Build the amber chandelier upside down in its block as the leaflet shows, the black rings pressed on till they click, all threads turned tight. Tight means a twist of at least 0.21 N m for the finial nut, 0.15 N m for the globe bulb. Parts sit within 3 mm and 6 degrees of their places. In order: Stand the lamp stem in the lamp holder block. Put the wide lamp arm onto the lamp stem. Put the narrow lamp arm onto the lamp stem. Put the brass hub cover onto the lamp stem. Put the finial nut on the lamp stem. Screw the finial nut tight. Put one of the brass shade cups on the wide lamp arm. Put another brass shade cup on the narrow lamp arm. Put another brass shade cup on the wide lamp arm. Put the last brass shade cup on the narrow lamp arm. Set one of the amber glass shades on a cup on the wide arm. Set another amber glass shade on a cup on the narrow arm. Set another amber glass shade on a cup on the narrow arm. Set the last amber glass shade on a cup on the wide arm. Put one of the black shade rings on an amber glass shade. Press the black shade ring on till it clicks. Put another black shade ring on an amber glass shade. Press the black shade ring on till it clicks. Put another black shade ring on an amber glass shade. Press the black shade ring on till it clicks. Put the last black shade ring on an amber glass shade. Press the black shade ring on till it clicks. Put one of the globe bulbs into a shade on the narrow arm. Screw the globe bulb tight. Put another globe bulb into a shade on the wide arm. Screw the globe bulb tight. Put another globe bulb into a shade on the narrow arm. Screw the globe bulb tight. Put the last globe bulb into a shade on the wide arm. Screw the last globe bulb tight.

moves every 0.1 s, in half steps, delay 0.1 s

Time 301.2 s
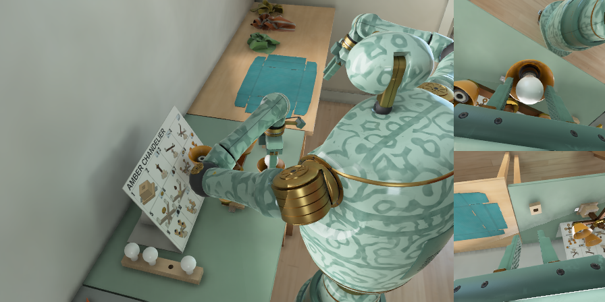C541 R586683559453588508486501401031e674646520 L530714477500600499510499401058e481683430

L498500499500386500500
L500498500501386498500
L501498498501386498500e485466503
L501500498500386500500
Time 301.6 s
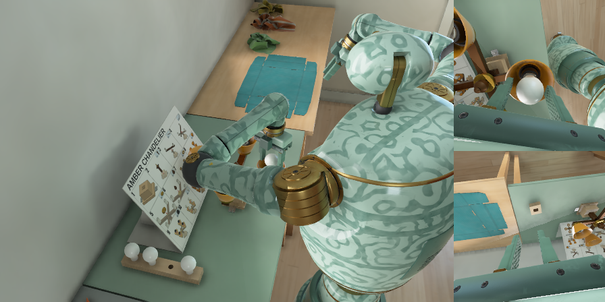C541 R586683559453588508486501401031e674646520 L530714477500600499581499441058e477675431

L500500500500386500500
L500498500502386501500e490466502
L500498497500386500500
L501498498500386500500
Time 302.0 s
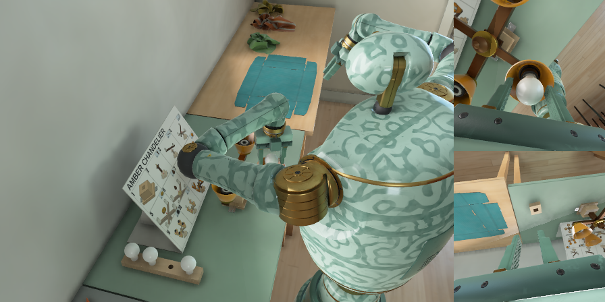C541 R586682559452588508486501401031e674646520 L530714477500600500598500521058e475667432

L500498500500386500500
L500498500501386498500e495466503
L500498500501386498500
L501500498500386500500
